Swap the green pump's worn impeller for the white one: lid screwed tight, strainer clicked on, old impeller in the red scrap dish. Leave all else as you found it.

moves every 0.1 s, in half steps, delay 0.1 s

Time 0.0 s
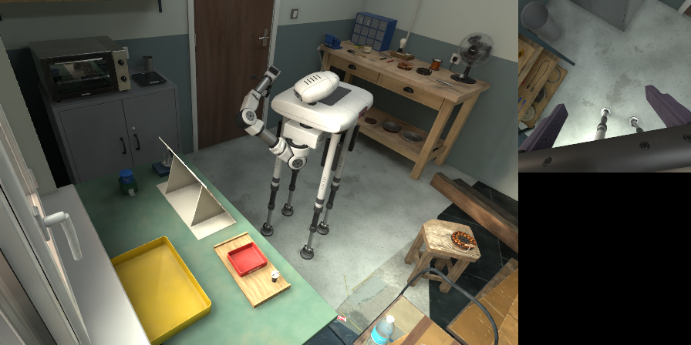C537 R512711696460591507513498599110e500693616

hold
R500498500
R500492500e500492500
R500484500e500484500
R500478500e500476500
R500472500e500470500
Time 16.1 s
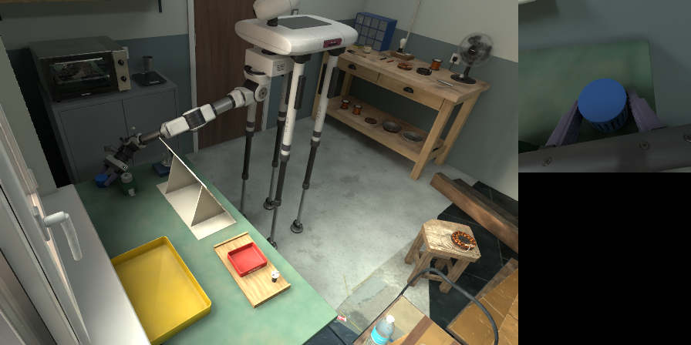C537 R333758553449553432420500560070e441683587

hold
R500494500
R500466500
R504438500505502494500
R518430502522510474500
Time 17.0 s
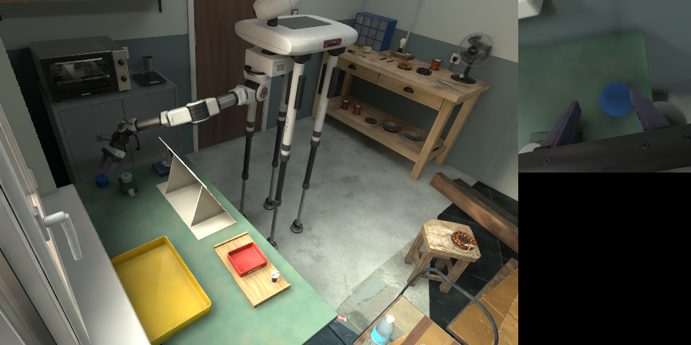C537 R342741554466585459430506571070e449665575

R569472510551534447500
R556484507538550453500
R540490506527572464500
R532494501516584479500
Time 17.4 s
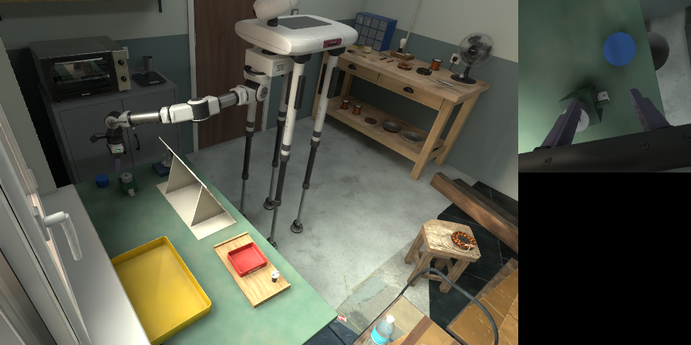C537 R355735556494600495458502591070e445666580

R529494495505588490500
R525492490500588498500
R519494490500590500500
R517498490500590500500
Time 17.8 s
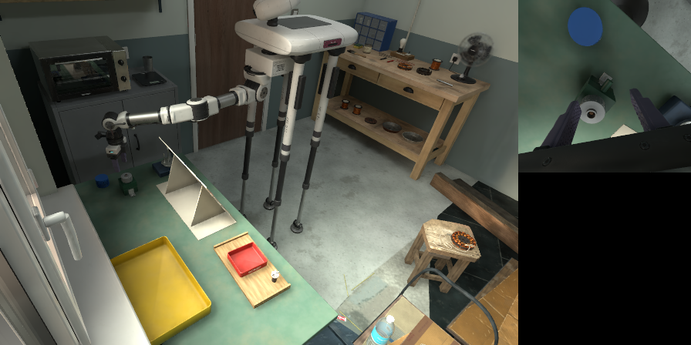C537 R360733555500600500521500598070e449666576

R515498489502590500500
R513498487502590500500
R511500489500590500500
R511502489500588500500
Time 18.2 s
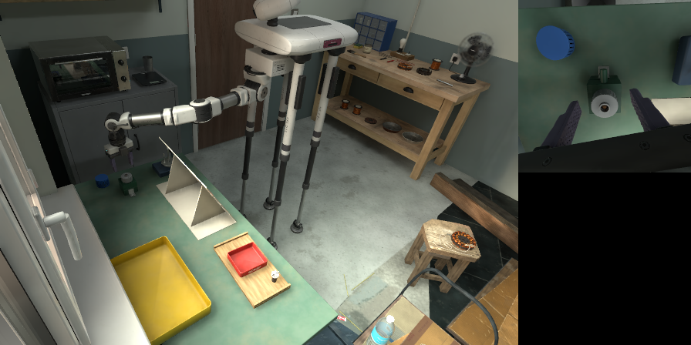C537 R364733552500600500578500563070e452666573

R509502487500588500500
R507502489500590500500
R507502489500590500500
R507502489500590500500
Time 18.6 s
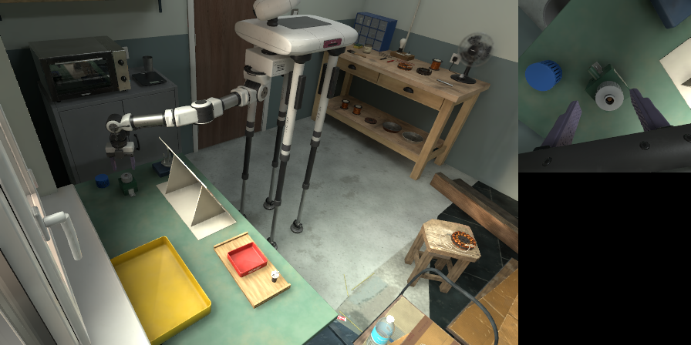C537 R365733550500600500600500502070e453666572

R507504491500590500500
R505506492500590500500
R503506492502588500500
R503510494502578500500
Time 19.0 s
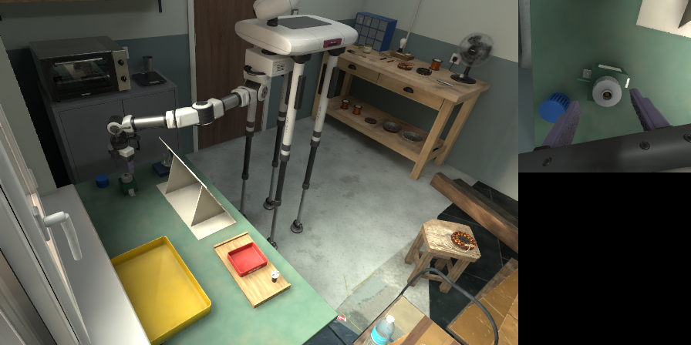C537 R367734548500600500580500439070e454667572

R502514498500564500500
R502510498498540500500
R500504500
R500500500500502500500
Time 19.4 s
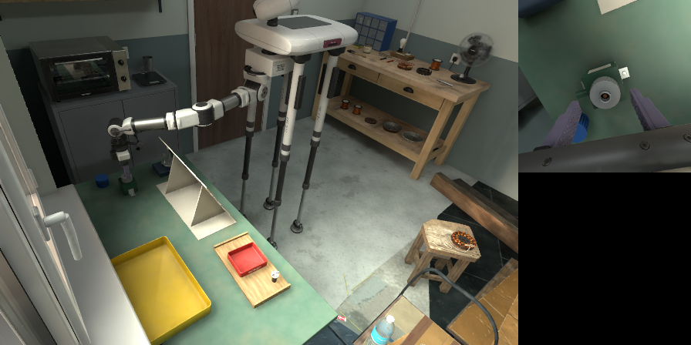C537 R367736547500600500550500413070e454668572

hold
R500502500500500500493
R500518500
R500538500500500500489
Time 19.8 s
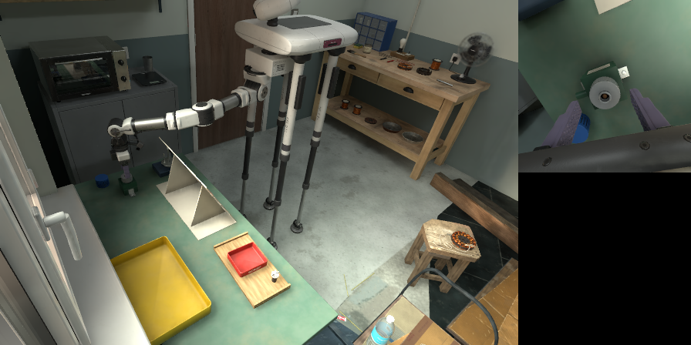C537 R367738547500600500550500413070e454669572

R500544500
R500536500
R500522500
hold
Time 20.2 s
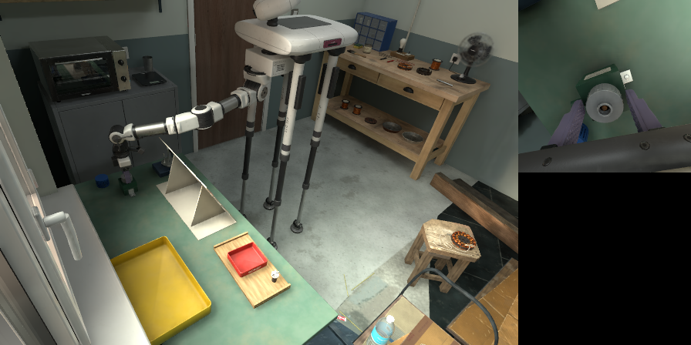C537 R367745547500600500550500413059e453673573

hold
R500500500500500500476
R500500500
hold
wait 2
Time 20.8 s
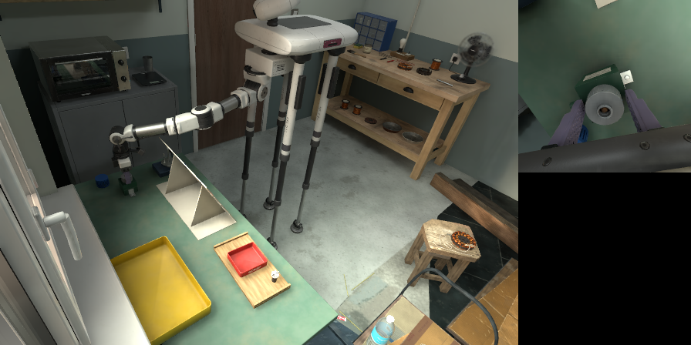C537 R367746547500600500550500413046e453673573

hold
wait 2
R500500500500454500500
R500500500500410500500
R500498500500392500500
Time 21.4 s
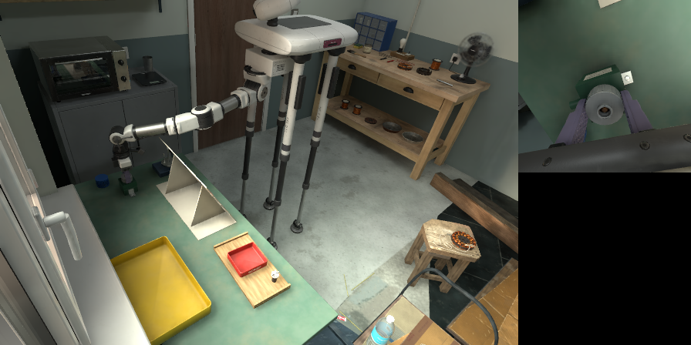C537 R367746547500600500567500426046e453673573

R500498500500390500500
R500498500500390498500
R500498500500390498500
R500498500498392498500
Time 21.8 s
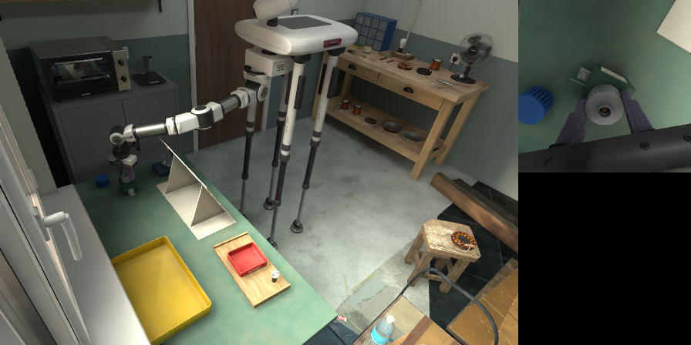C537 R367745547500600500600500498046e453673573

R500498500498392498500
R502498500500392498500
R502498500500390498500
R502498500500390498500
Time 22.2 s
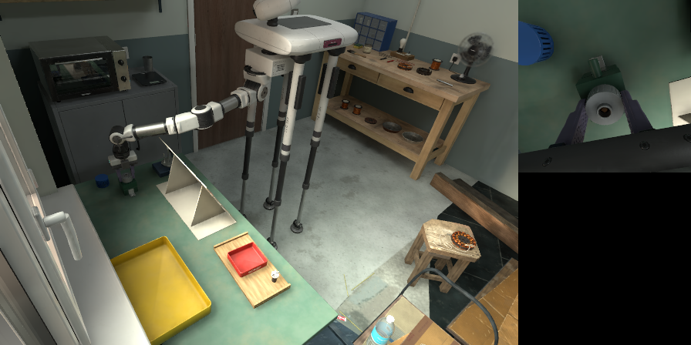C537 R367745547500600500571500570046e453672573

R500498500500392498500
R500498500500392498500
R502498500500390500500
R502498500500390500500
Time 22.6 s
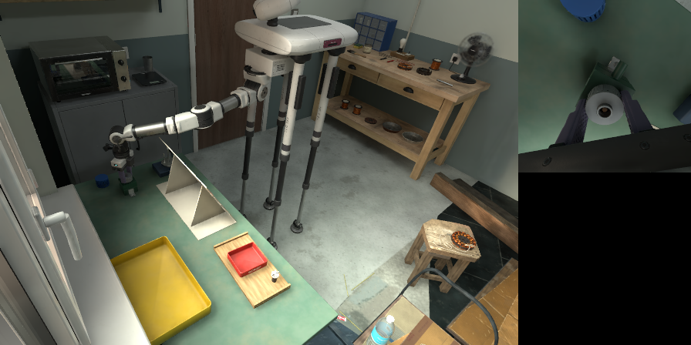C537 R367745547500600500498500600046e453672573

R502498500500392498500
R500498500500392498500
R500498500500392498500
R502498500498390498500
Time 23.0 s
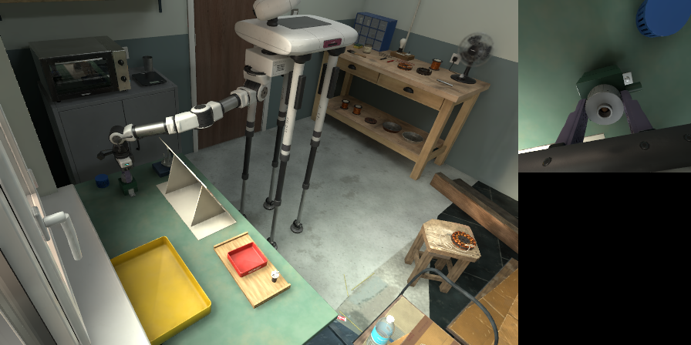C537 R367745547500600500426500568046e452671573

R502498500498390498500
R502498500498392498500
R500498500498392498500
R500498500500390498500
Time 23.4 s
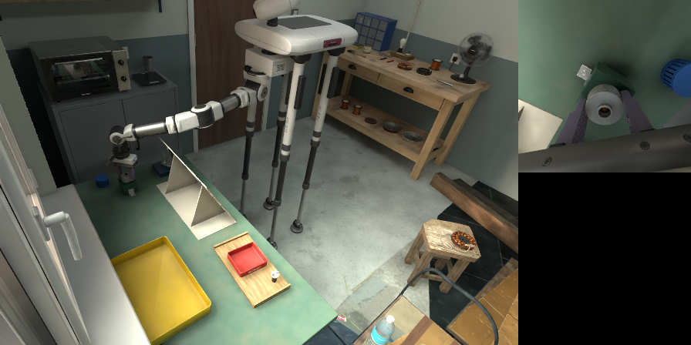C537 R367745547499600500400499494046e453671573

R500498500500390498500
R500498500500392498500
R500498500500392498500
R500498500500392498500
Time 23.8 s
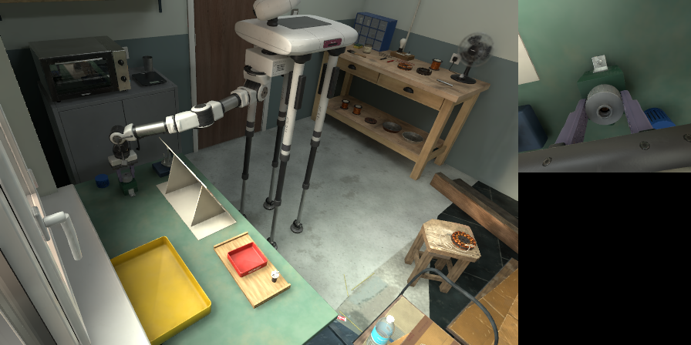C537 R367745547499600500436499424046e453670572

R500498502500398498500
R500498502500436498500
R500498500502476498500
hold
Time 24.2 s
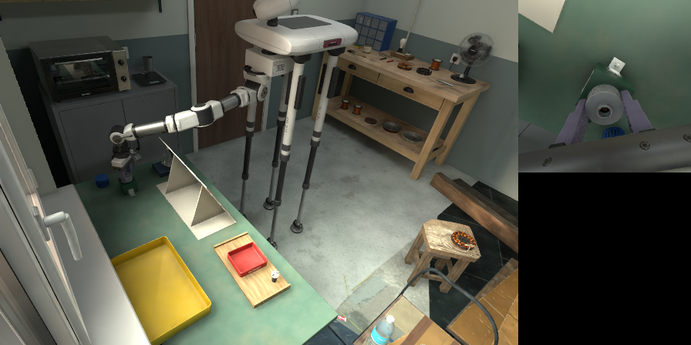C537 R367745547500600500488500401046e452670573

hold
R500500500500500500510
hold
hold
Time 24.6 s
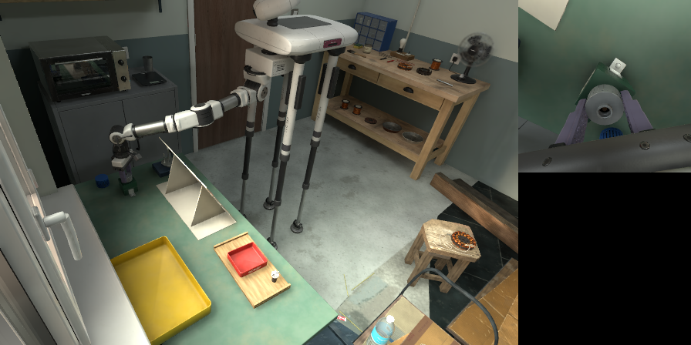C537 R367745547500600499489499401046e452670573

hold
R500500500502508500500
R500500500502546500500
R500500500500586500500
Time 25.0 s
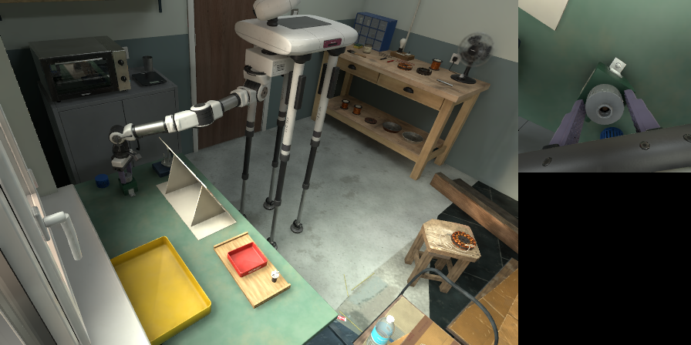C537 R367745547500600500483500401056e452670573

R500500502500606500500
R502500500500610500500
R500500500500610500500
R500500500500610500500
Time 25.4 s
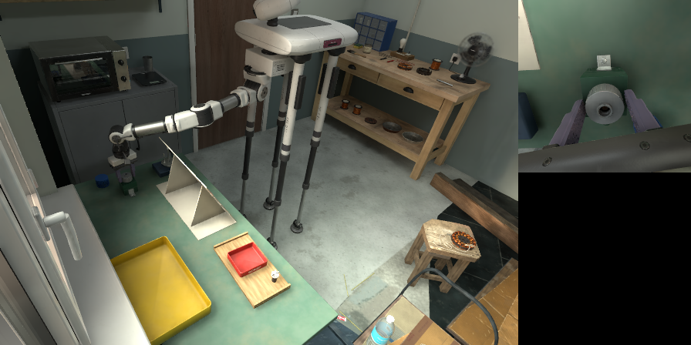C537 R367745547500600500419500441056e452670573

R500500500502610500500
R500500500502610502500
R500500500502610502500
R500500500500610500500
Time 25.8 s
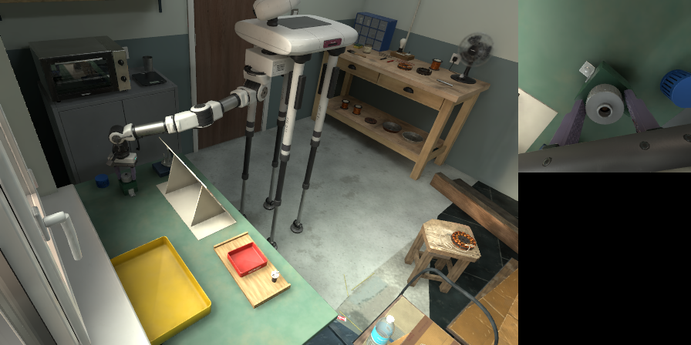C537 R367745547500600500402500519056e453671573

R500500500500610500500
R500500500500610500500
R500500500502608500500
R500500500502608500500
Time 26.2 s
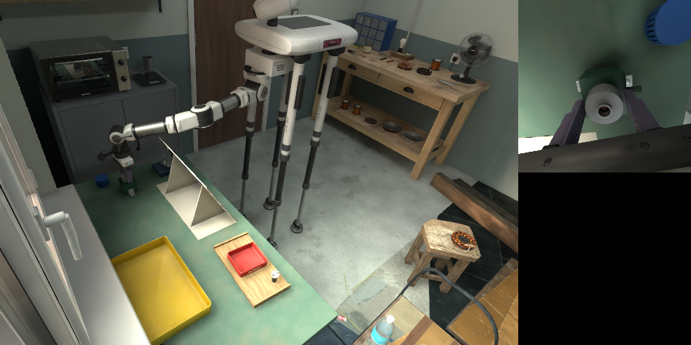C537 R367745547500600500446500584056e452671573

R500502500502610502500
R500500500500610502500
R500500500500610500500
R500500500500610500500
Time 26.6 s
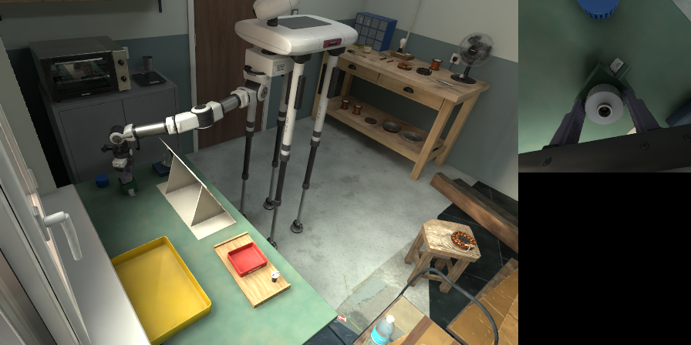C537 R367745547500600500524500597056e453672573

R500500500502610500500
R500500500502602500500
R500500500500564500500
R500500500500524500500
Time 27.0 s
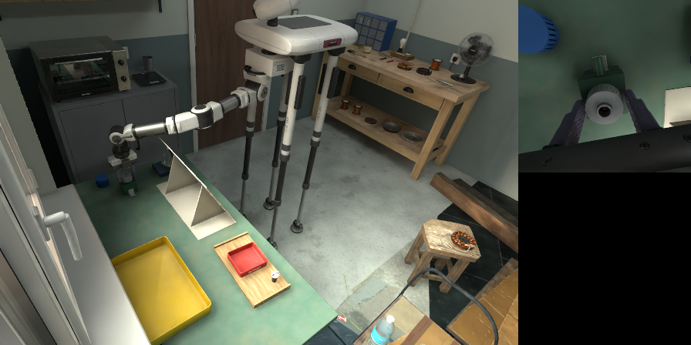C537 R367745547500600500584500554056e453672573

hold
R500500500500500500479
hold
hold
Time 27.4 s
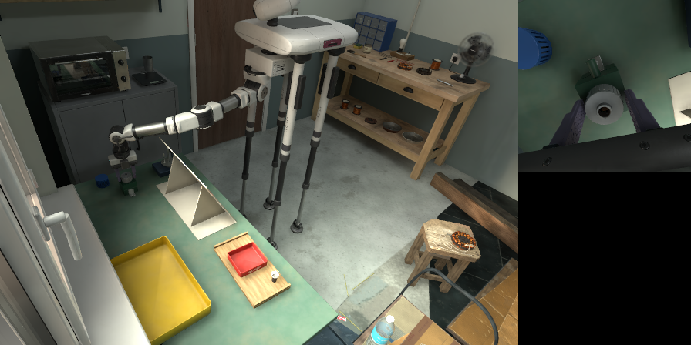C537 R367745547500600500587500550056e453672573

hold
hold
hold
R500500500500492500500
R500498500500454500500
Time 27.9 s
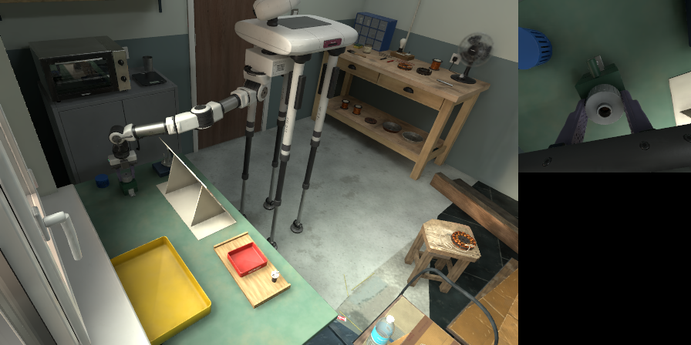C537 R367745547500600500586500551046e453672573

R500498500500414500500
R500498500500394500500
R500498500498390500500
R500498500498390500500
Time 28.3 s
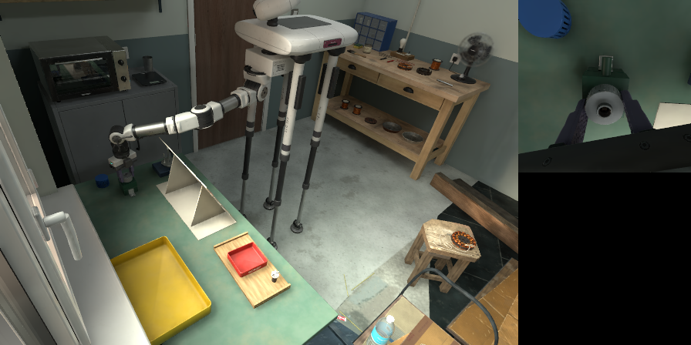C537 R367745547500600500540500592046e453672573

R500498500500390500500
R500498500500390498500
R500498500498390498500
R500496500498390498500
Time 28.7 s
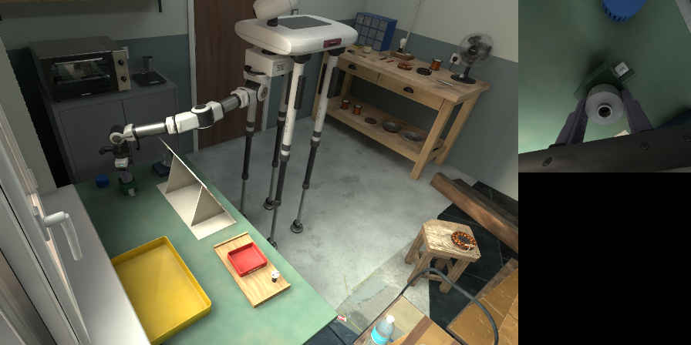C537 R367745547500600500461499592046e453671573

R500496500498390498500
R500496500498390498500
R500496500498390498500
R500496500498390498500
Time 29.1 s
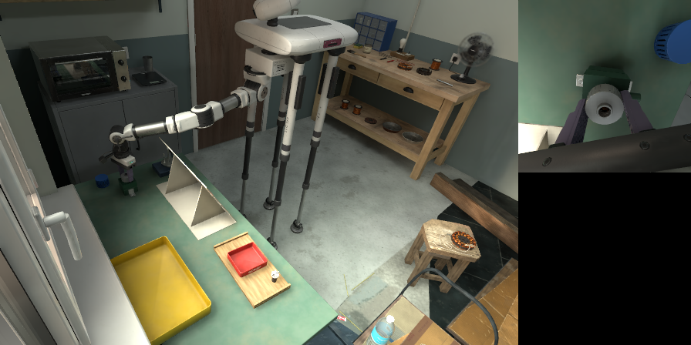C537 R367745547499600501406499535046e453671572

R500496500498390498500
R500496500498390498500
R502496500500390496500
R502496500500390496500
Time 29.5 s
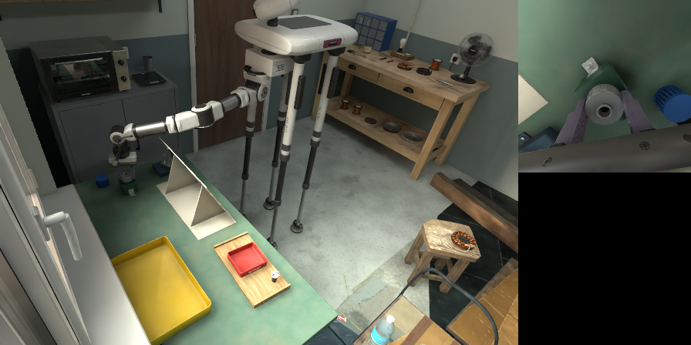C537 R367745547499600500410499455046e453670572

R502496500500390496500
R500496500500390498500
R500494500500398498500
R502496500500436498500
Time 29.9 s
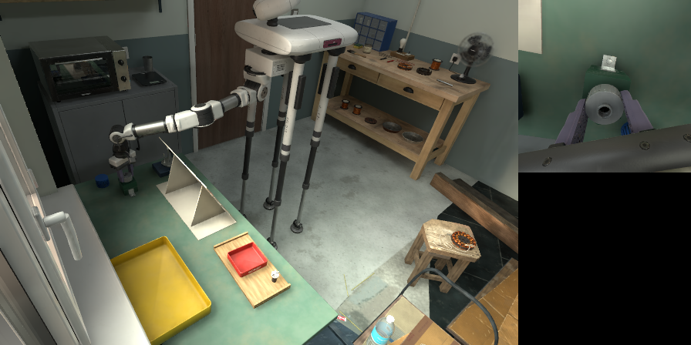C537 R367744547499600500470499404046e452669573

R502500502500476500500
R500502500
hold
hold
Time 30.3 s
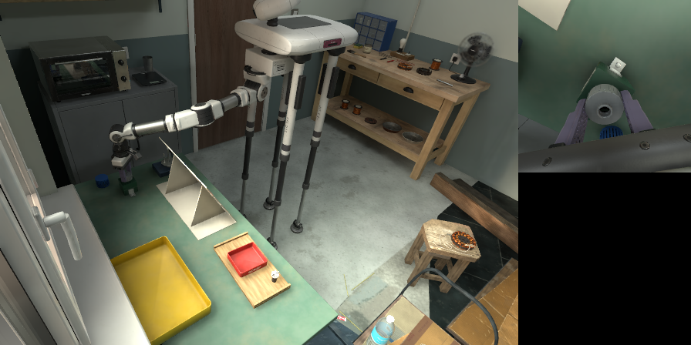C537 R367744547500600500490500401046e453669573

R500474500500502500500
R500450502500508500500
R501448508500536500500
R499464516502566500500
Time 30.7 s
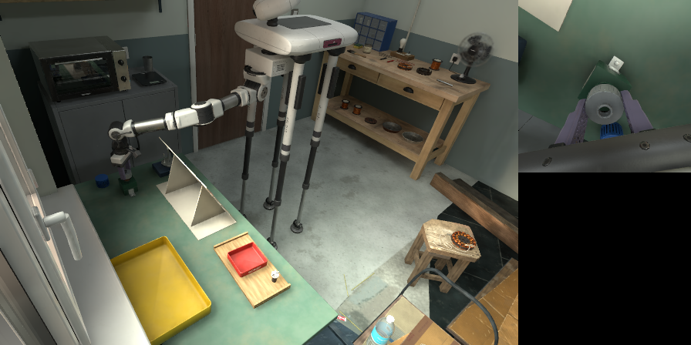C537 R367737547499600499484499401046e454665571

R497484528502582498500
R494498540500584500500
R493512554500582500500
R494522562500582500500
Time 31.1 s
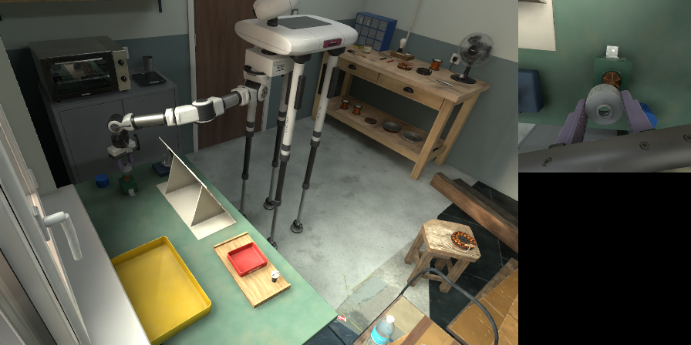C537 R366734554500600500431500427046e454664571

R492532570502582500500
R492538568502582500500
R492542564500582500500
R495548558500582502500
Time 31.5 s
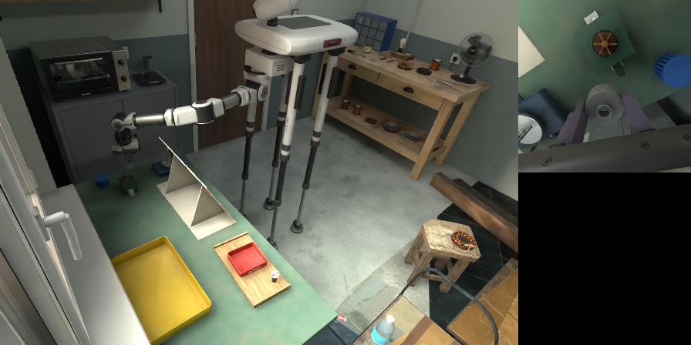C537 R365742569500600500402500480046e453667572

R496556548502584502500
R497562534502580500500
R498562520500566500500
R499554508500548500500
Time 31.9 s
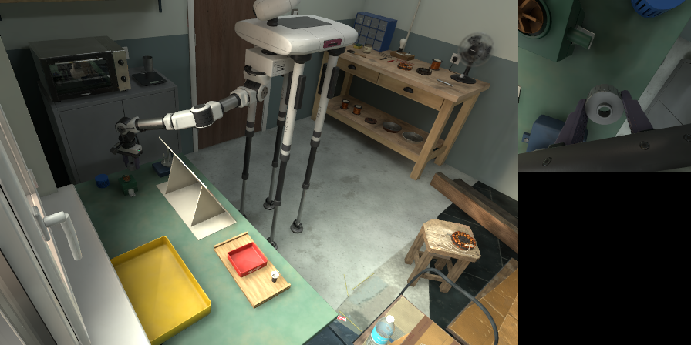C537 R364754578500600500408500539046e451674574

R500538502500526500500
R500522502
R500508500
hold
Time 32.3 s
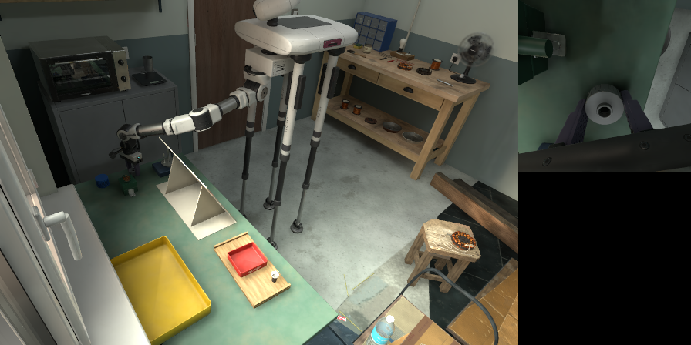C537 R364761578500600500416500554046e450677576

hold
hold
R500500500500500500514
hold
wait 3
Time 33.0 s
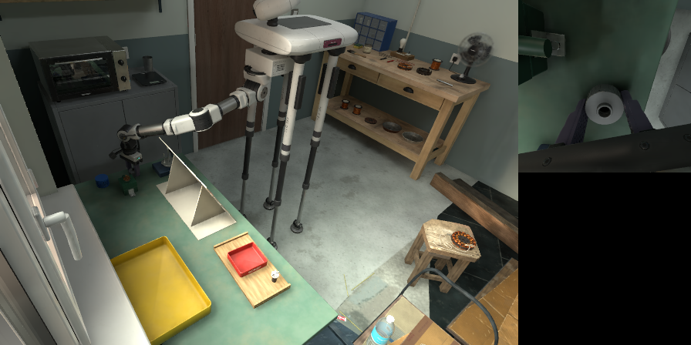C537 R364761578500600500416500554057e450677576

hold
R500494500498500502500
R500464496492498503500
R499432490483494506496
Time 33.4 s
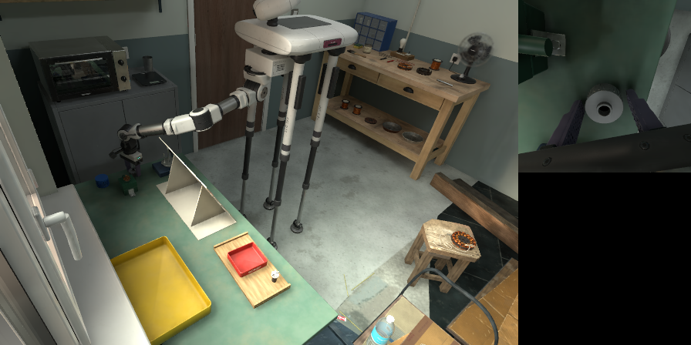C537 R364758578499600498415500553060e451675574

R498418476471490513500e520442476
R502422460458486518494
R505434442452484520500
R508446430450484519497
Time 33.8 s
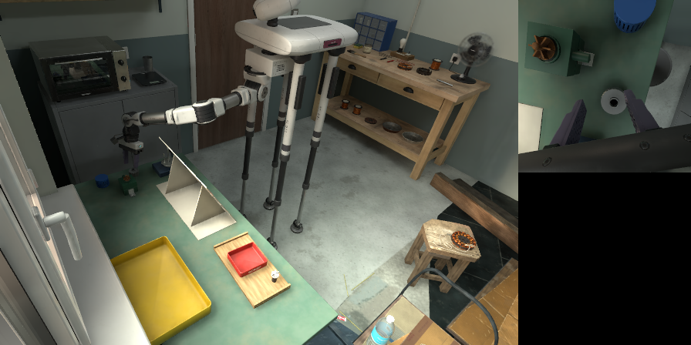C537 R364742570489595470410503544054e456661570

R509456425452484520500
R511464423452484520500
R510474431452484520500
R509484443452484520500
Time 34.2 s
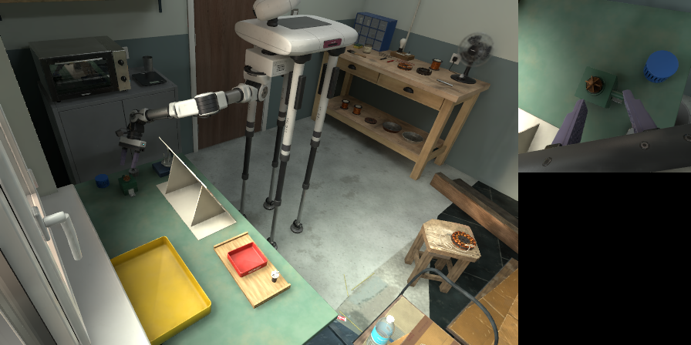C537 R366734554481575437405503532052e458654569

R506502462456486518500
R502514478462488515500
R501512490477494508500
R500504496
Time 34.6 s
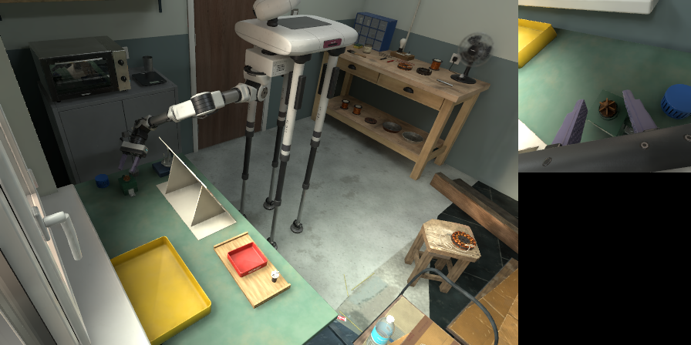C537 R367735548480555419403500524052e453657573

hold
hold
hold
R499520492500500500493
R497536486500500500489
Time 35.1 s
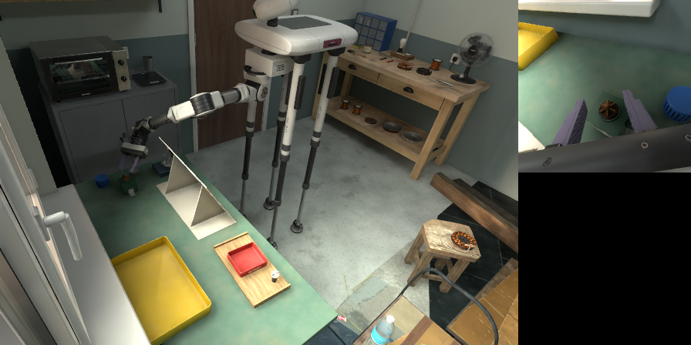C537 R367736548480554418403500524052e453658573

R497540486
R497530490
R499518494
hold
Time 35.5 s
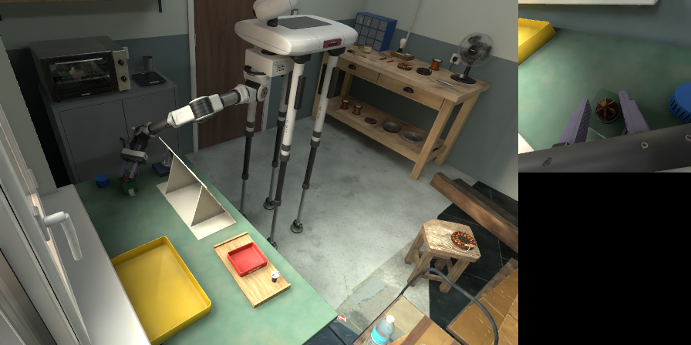C537 R367743545480554418403500523041e452663573

hold
R500500502500500500476
hold
hold
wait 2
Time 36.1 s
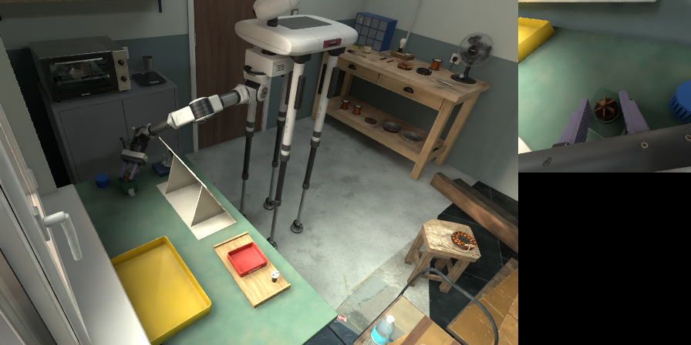C537 R366743545480554418403500523038e452663573

hold
hold
hold
R500466500
R502432496
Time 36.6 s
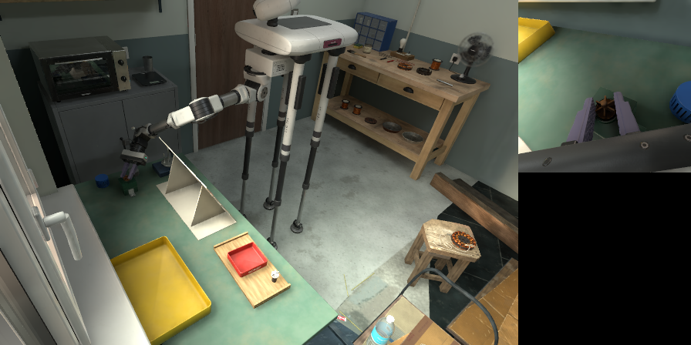C537 R367743545480554418403500523027e452662573

R508408479500496500500
R518404457500492500500e530438485
R532414435500490500500e542438480
R544428416500492500500
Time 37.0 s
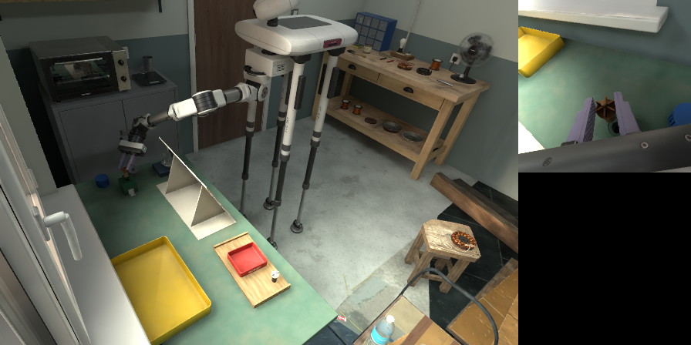C537 R369724539483554418402500520027e459649569

R553442404500492500500
R559448401500492500500
R565454402500492500500
R569458404500492500500
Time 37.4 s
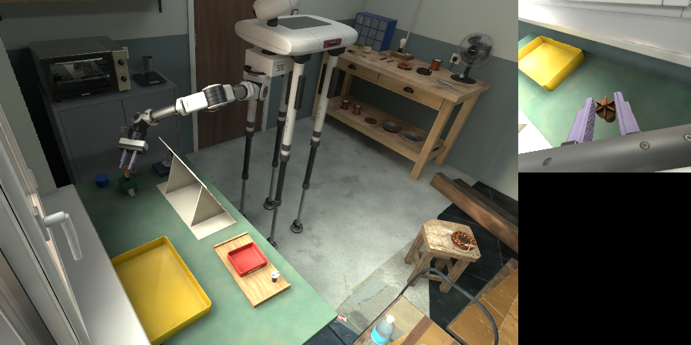C537 R381711519488554417401500514027e472641563

R573464406498494500500e571486474
R577466407500494500500e575496473
R581468409500494500500e572492479
R583470409500494500500e566486486
